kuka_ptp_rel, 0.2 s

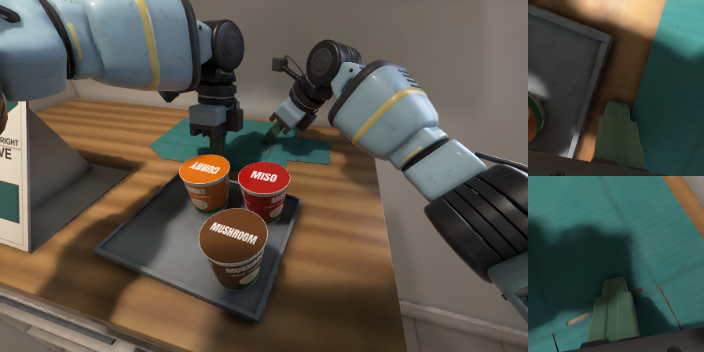R joints 120 1 -49 43 70 -79 -31, 741 13 897, 29 52 -81, 90 -43 5, 0. L joints 153 5 -129 52 138 -94 -68, 615 113 894, -22 5 -97, 95 -20 -23, 0. Torso joints 248. Base. Head 3 38. Camera 245 4 1161, 79 4 -61, 5 -100 0

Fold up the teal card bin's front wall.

R: PTP_REL {A1 -0.50, A2 0.23, A3 -0.02, A4 0.34, A5 -0.10, A6 0.23, A7 -0.09}
R: GRIP(0.4)
L: PTP_REL {A1 -0.43, A2 -0.74, A3 0.15, A4 -2.07, A5 -0.02, A6 -1.05, A7 -0.68}
